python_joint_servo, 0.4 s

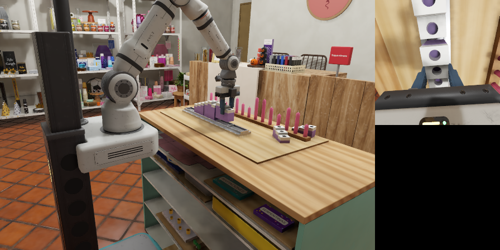R joints 5 30 110 0 39 88, 557 -42 89, 0 0 -100, 100 -5 0, 40. Torso joints 536. Base. Camera -263 -933 409, 53 79 -31, 83 -55 1
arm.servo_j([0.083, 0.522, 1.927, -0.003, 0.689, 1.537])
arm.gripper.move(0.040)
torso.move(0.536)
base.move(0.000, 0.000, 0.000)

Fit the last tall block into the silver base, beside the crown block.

arm.servo_j([0.083, 0.538, 1.934, -0.002, 0.665, 1.536])
arm.gripper.move(0.000)
